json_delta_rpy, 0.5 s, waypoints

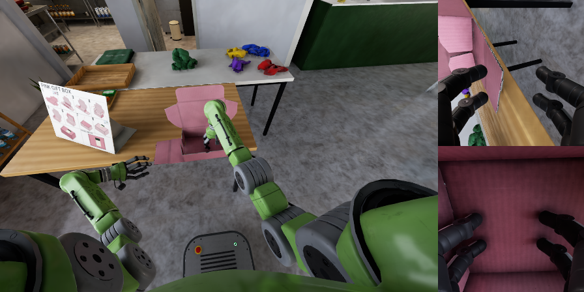R 593 -50 818, 5 1 -100, -3 100 1, 63, tips 18 -40 146, 18 39 146, -18 40 147, -18 -39 147. L 501 313 810, 42 -77 -48, -15 46 -87, 55, tips 19 36 147, 18 -35 147, -18 -36 147, -18 36 147. Base. Camera 101 -8 1464, 59 -7 -80, -12 -99 0

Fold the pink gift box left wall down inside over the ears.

{"right": {"position": {"x": -1.5, "y": 0.0, "z": -15.4}, "rotation": {"roll": -0.6, "pitch": -0.2, "yaw": 0.1}, "grip": 0.55, "thumb": {"thumb_x": -0.3, "thumb_y": 0.3, "thumb_z": 0.8}, "index": {"index_x": 0.0, "index_y": 6.1, "index_z": 2.0}, "middle": {"middle_x": 0.0, "middle_y": -0.1, "middle_z": 0.1}, "ring": {"ring_x": 0.0, "ring_y": -1.2, "ring_z": 0.0}}, "left": {"position": {"x": 7.9, "y": -17.4, "z": -73.8}, "rotation": {"roll": 0.3, "pitch": -0.1, "yaw": -0.1}, "grip": 0.44, "thumb": {"thumb_x": 0.0, "thumb_y": 0.1, "thumb_z": 0.0}, "index": {"index_x": 0.0, "index_y": -0.1, "index_z": -0.4}, "middle": {"middle_x": 0.0, "middle_y": 0.2, "middle_z": 0.0}, "ring": {"ring_x": 0.0, "ring_y": 0.1, "ring_z": -0.1}}}
